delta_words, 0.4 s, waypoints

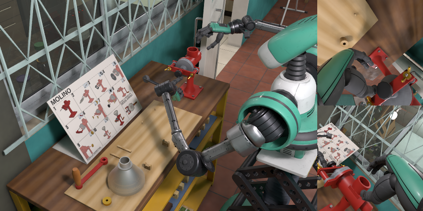R 213 740 1415, -60 80 -3, -79 -61 -5, 50, tips 15 15 124, 24 79 125, 6 80 125, -10 40 66, -21 39 59. L 92 881 1289, 50 0 86, 15 -99 -8, 48, tips 9 -16 124, 24 -79 126, 7 -79 125, -10 -40 66, -21 -39 60. Base. Camera 1024, 0 62 79, 100 0 0

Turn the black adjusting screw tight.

R left 1 away 1 open 1t500500500i500500500m500500500r500500500l500500500 L left 22 up 1 away 12 tipaway 0 close 2t511498500m500500500r500500500l500500500 B500500500
